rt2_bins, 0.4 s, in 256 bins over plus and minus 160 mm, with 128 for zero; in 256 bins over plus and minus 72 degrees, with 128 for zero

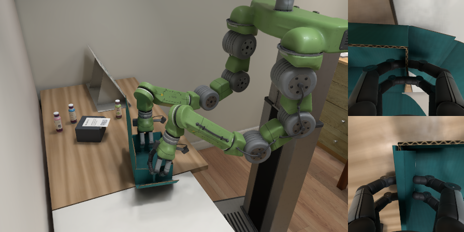R 526 -93 26, 4 1 -100, 1 100 1, 19, tips 19 -15 129, 18 20 129, -18 20 129, -18 -15 129. L 526 124 53, 39 -1 -92, 0 100 -1, 0, tips 18 8 130, 18 -6 130, -18 -6 127, -18 5 127. Base. Camera 672 934 773, -23 -84 -50, -97 25 2

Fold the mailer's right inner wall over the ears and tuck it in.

0 129 129 129 139 128 128 255 128 130 126 128 125 125 128 124 125 128 132 125 128 128 128 128 128 128 255 128 128 128 128 128 128 128 128 128 128 128 128 128 128 128
